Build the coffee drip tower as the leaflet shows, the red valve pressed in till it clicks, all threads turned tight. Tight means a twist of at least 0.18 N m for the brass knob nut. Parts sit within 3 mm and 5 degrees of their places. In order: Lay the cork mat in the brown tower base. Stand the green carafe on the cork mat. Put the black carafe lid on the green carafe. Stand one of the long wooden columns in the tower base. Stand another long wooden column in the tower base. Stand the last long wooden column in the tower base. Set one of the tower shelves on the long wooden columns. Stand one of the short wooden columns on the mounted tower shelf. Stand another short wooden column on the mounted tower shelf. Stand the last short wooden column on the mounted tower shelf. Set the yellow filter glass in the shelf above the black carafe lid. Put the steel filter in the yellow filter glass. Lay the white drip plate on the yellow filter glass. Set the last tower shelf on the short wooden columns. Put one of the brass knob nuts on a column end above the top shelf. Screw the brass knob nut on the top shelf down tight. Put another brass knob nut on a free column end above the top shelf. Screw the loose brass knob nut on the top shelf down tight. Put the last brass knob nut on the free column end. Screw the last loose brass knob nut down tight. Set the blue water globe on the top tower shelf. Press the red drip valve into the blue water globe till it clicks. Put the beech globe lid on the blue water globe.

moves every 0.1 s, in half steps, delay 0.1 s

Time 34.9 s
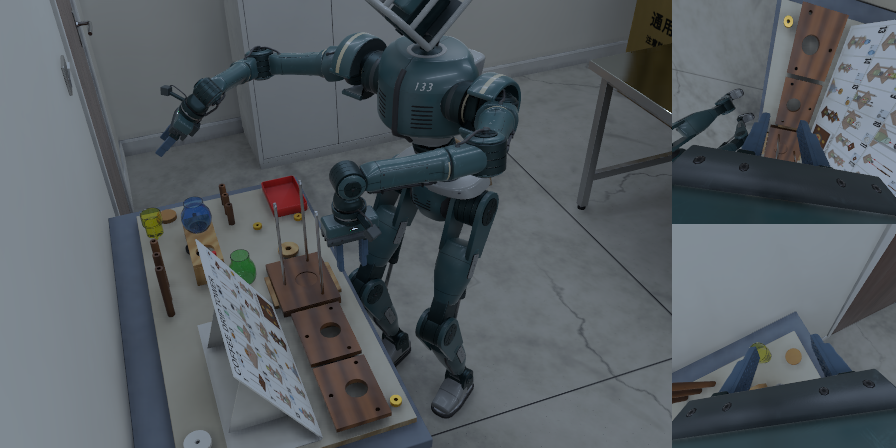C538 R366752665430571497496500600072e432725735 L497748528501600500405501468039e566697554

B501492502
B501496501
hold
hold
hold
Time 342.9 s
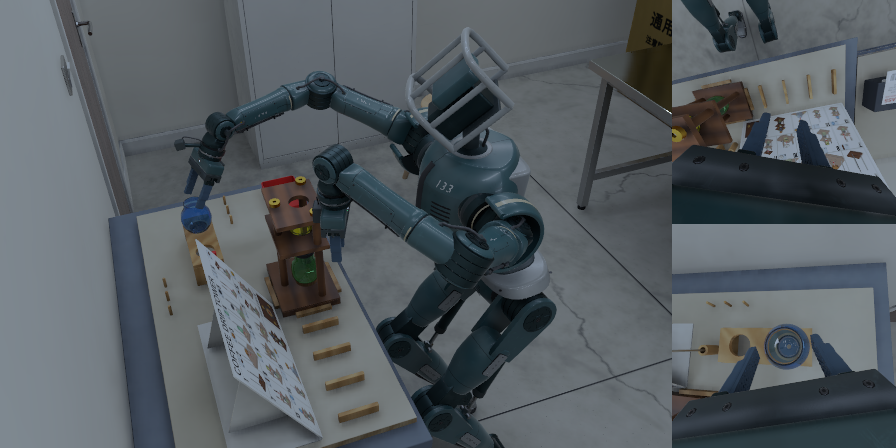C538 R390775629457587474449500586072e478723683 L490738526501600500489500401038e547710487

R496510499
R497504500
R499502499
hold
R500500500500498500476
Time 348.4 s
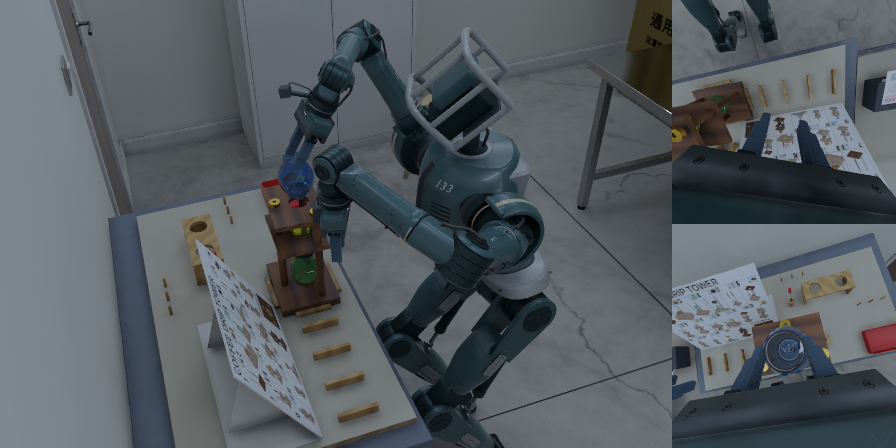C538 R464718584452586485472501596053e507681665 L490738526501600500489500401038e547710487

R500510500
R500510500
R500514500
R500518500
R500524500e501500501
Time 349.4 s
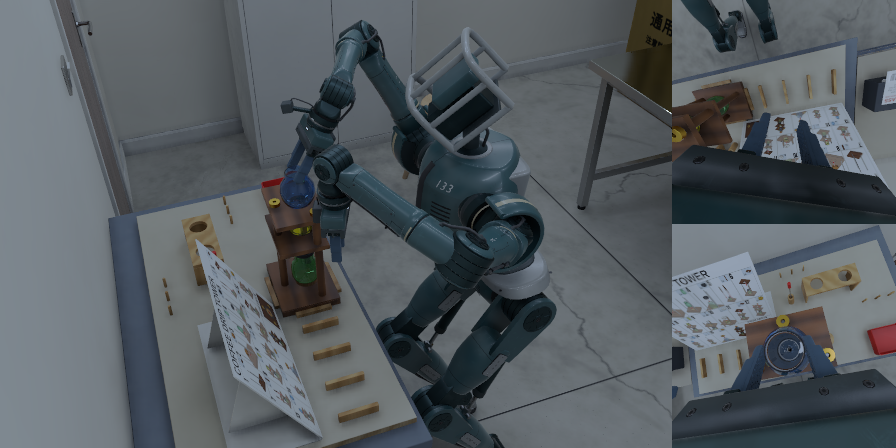C538 R464727584451586485472501596053e506682667 L490738526501600500489500401038e547710487

hold
R500502500499500499512
hold
hold
hold
R504492501
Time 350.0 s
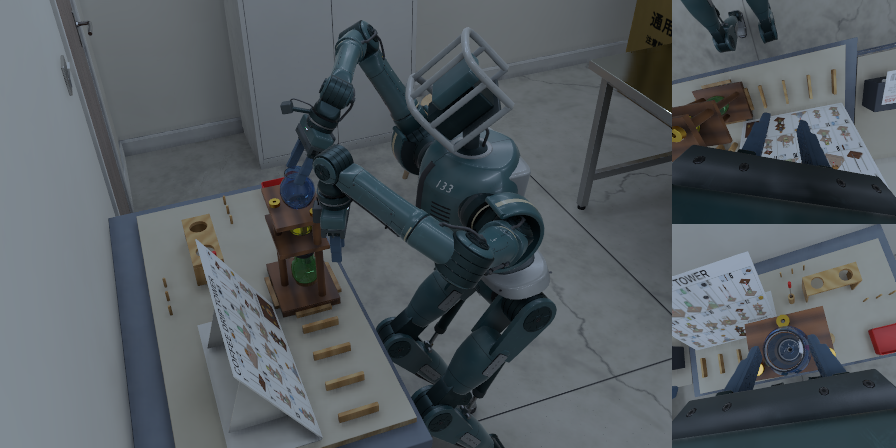C538 R464727584452586484472502596065e506682667 L490738526501600500489500401038e547710487

R513476504
R509466503500498500500
R490468496500492500500
R460482487501482499463
R430500481503474500500
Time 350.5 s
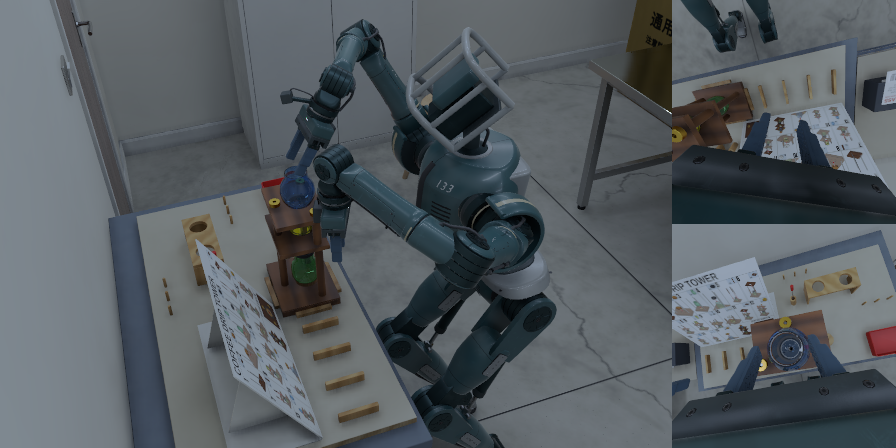C538 R464720584452586482467502595065e506682667 L490738526501600500489500401038e547710487

R413520481500468500500
R412536482499464501500e446542499
R416548487499462501500e449546501
R426556491500462500500
R435564496500462500500
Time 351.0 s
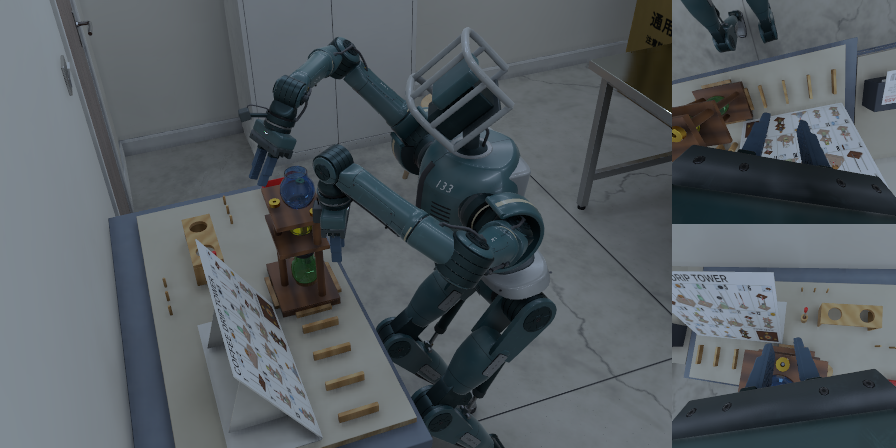C538 R443728580460586470442501581028e493692665 L490738526501600500489500401038e547710487

R439568500499462501500
R445570503500464503500
R448576506501462501500
R449580504500462500500
R446584507499462501500
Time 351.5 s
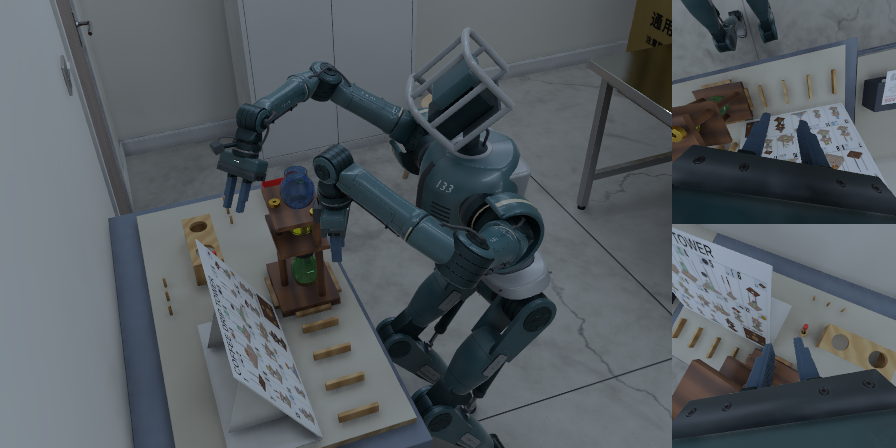C538 R426749580474587457415501553028e480708667 L490738526501600500489500401038e547710487

R448584508499464501500
R451582508500466500500
R459570505501472501500
R473552499501484501500
R487526496499492501500
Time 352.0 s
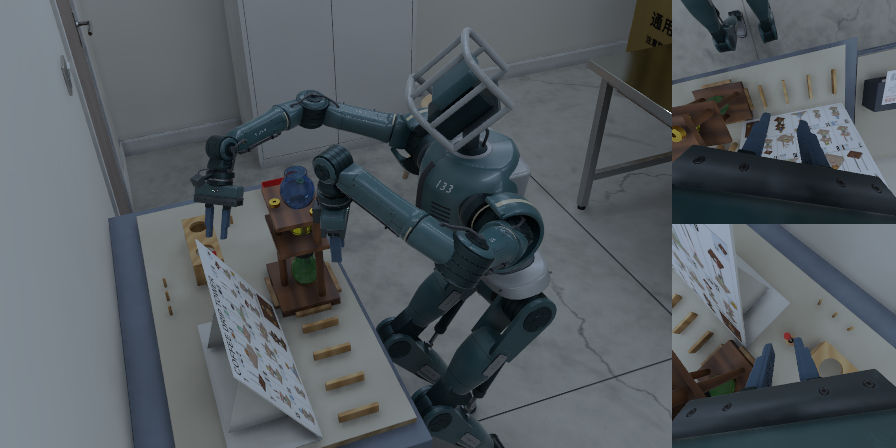C538 R413771582488586451403501526028e472726663 L490738526501600500489500401038e547710487

R496510499
R500502500500500500500
hold
hold
R498516490
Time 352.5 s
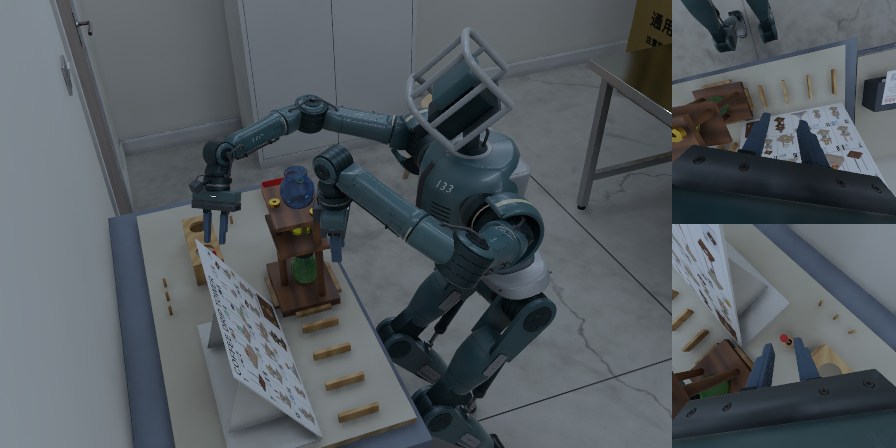C538 R412773581489586451403501523028e471729662 L490738526501600500489500401038e547710487

R495532482503502500500
R494538480
R495532485e497508483
R497520489
R498510493
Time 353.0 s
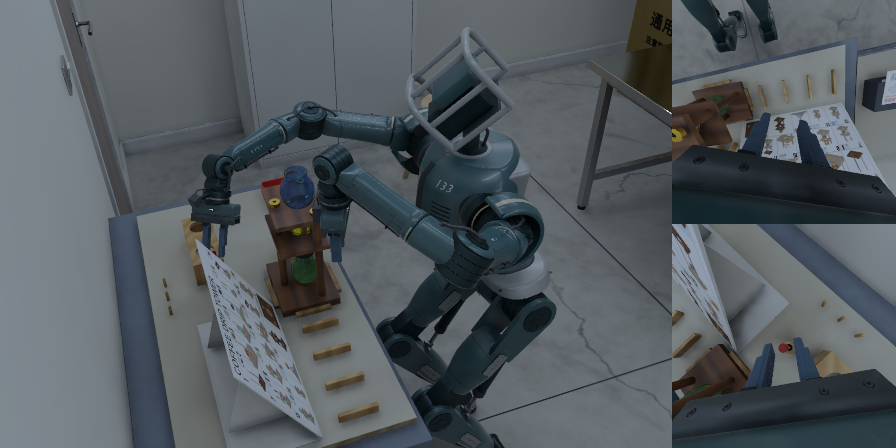C538 R411780578489587452403501524028e470731657 L490738526501600500489500401038e547710487

R500506497
hold
R500500500500500500472
hold
hold
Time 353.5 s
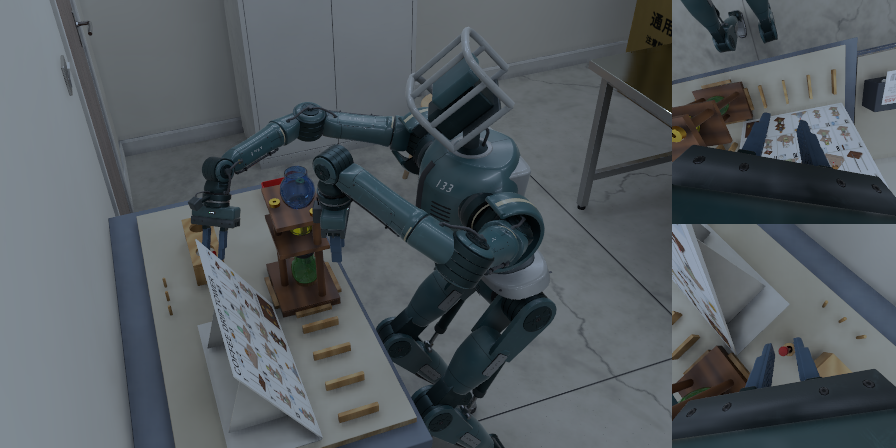C538 R411781577489587452403501524028e470732656 L490738526501600500489500401038e547710487

hold
hold
hold
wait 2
R500480500
R500460500
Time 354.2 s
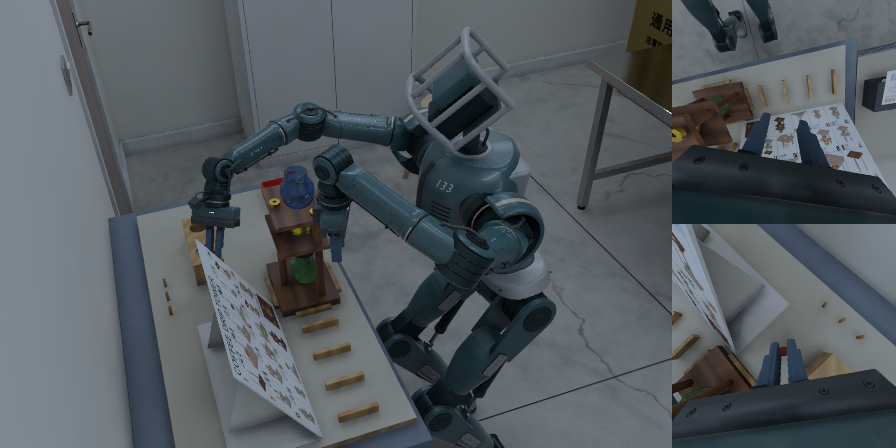C538 R411781577489587452403501524010e470732656 L490738526501600500489500401038e547710487

R500444500
R503438500
R507442501
R516446504
R527436509
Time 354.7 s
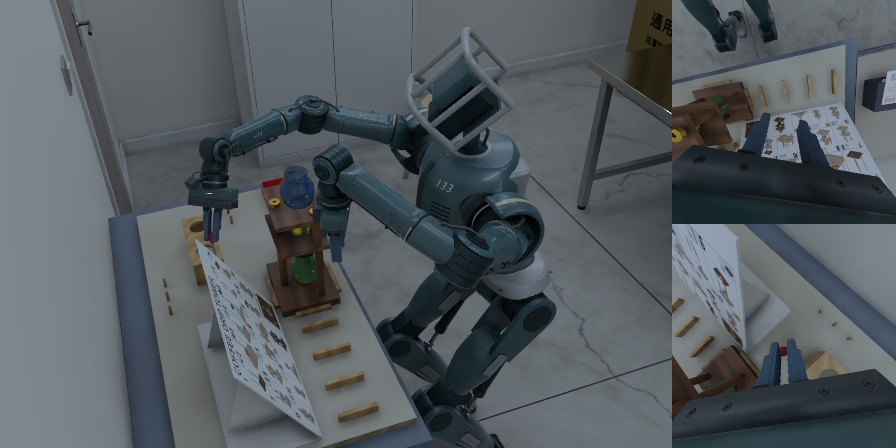C538 R412766577489587452403501524010e472726655 L490738526501600500489500401038e547710487

R537422510
R544410512
R544408512
R544408512e524450512
R544410512
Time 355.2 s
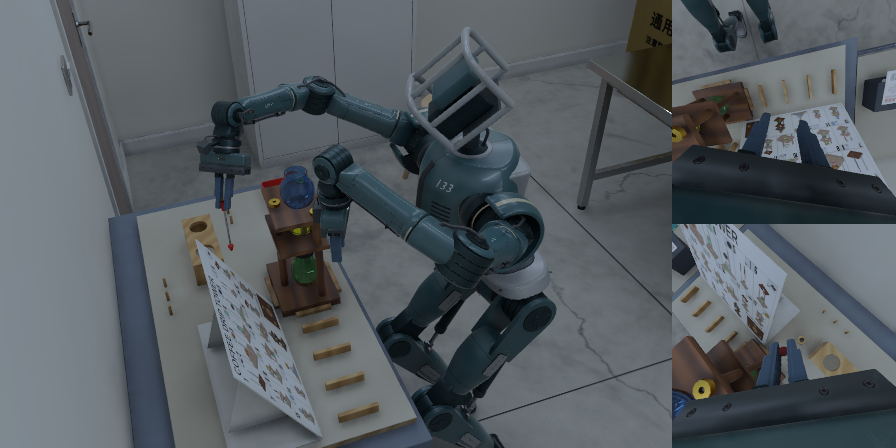C538 R422743580488587452403501525010e476715661 L490738526501600500489500401038e547710487

R546406513
R546406513
R544408512500506500500
R541410512500514500500
R540408513500522500500
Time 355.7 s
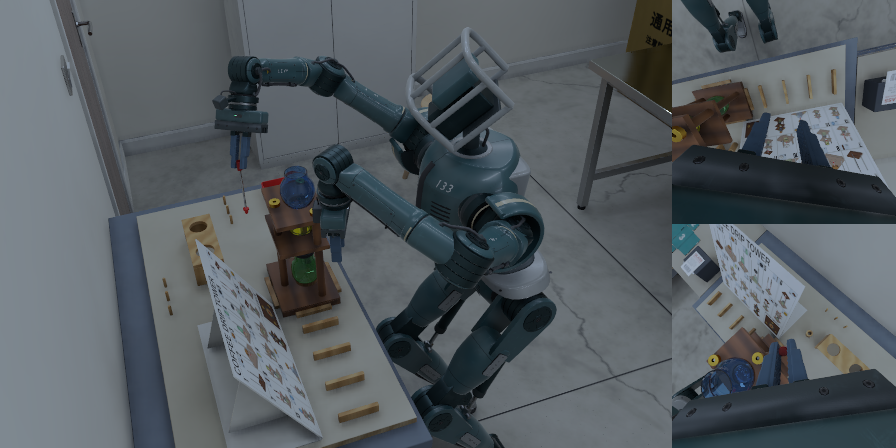C538 R434717583487587452404501528010e483703663 L490738526501600500489500401038e547710487

R540406513500528500500
R544410512501526499500
R548418510501520499500e545454482
R554432504501512501500
R561446500
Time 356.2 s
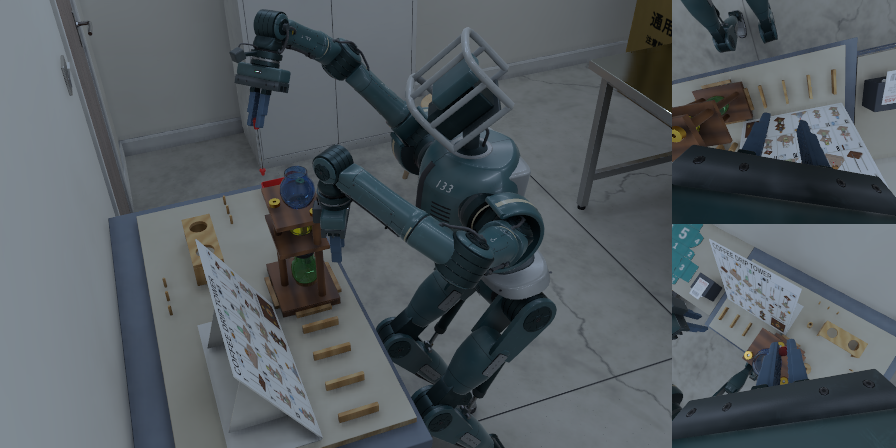C538 R445695586478587456412501547010e494690660 L490738526501600500489500401038e547710487

R572468494
R576486490
R562500493
R538508495
R517508497
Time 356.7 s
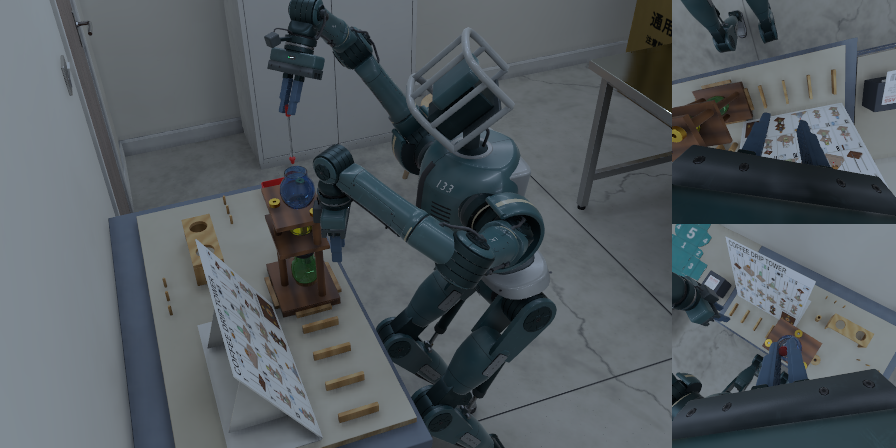C538 R464687585476587457413500548010e501685663 L490738526501600500489500401038e547710487

hold
hold
hold
R496508496499500499500
R491516492
R491516495
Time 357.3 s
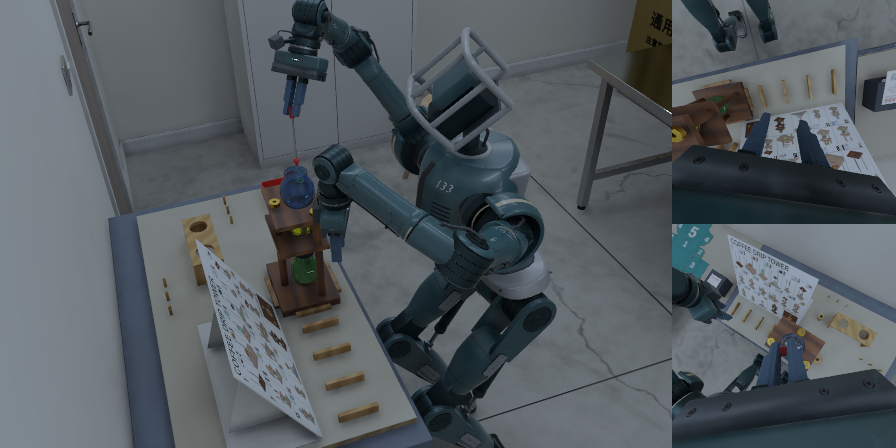C538 R465689584477587456412501548010e501685664 L490738526501600500489500401038e547710487

R497512500
R501510501
R500510500
R499512499
R500516500
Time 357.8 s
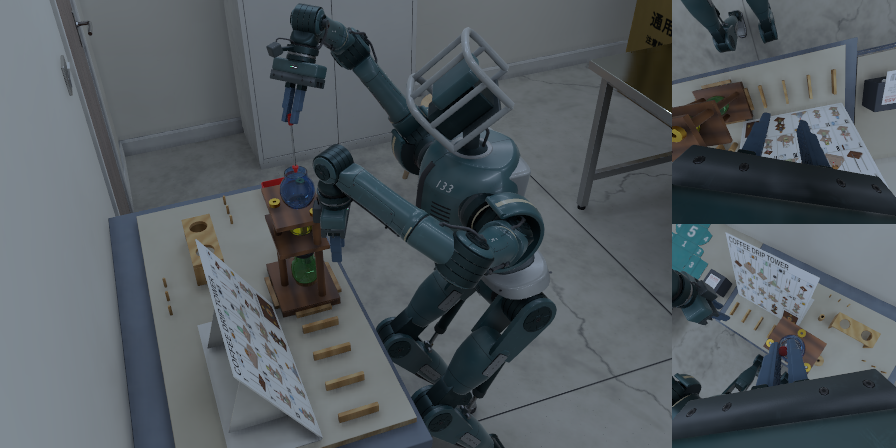C538 R464692583477587456412501548010e500686666 L490738526501600500489500401038e547710487

R500528500
R500544500
R500562500e491514533
R500574500e491518536
R500572500
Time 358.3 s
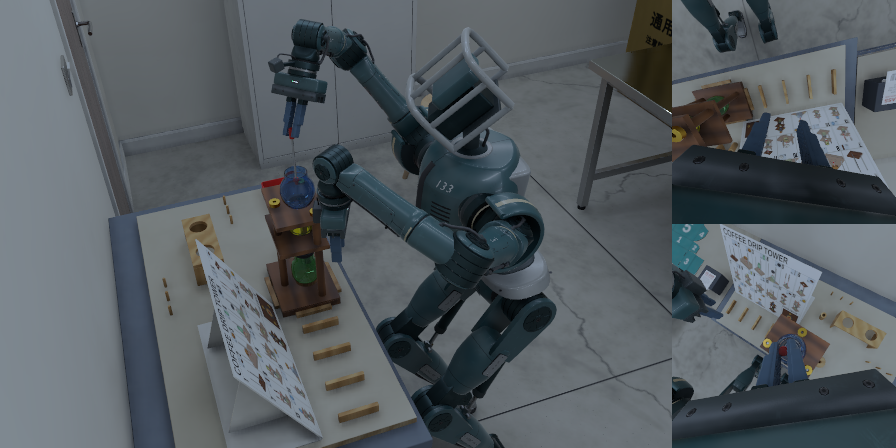C538 R464703583477587456412501548010e498689671 L490738526501600500489500401038e547710487

R500562500
R500542500
R501526501
R500514500
R500510500
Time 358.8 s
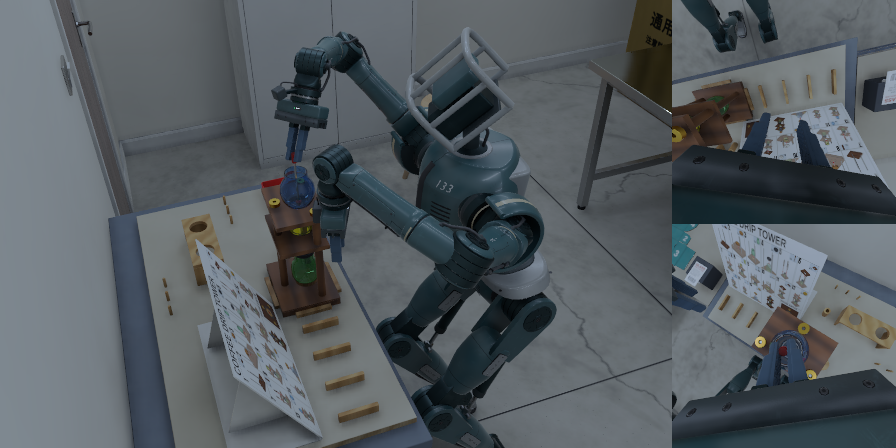C538 R465717583477587456412501548010e495693677 L490738526501600500489500401038e547710487

R500506500
hold
hold
R500508500500500500500
R500512500
R499514499
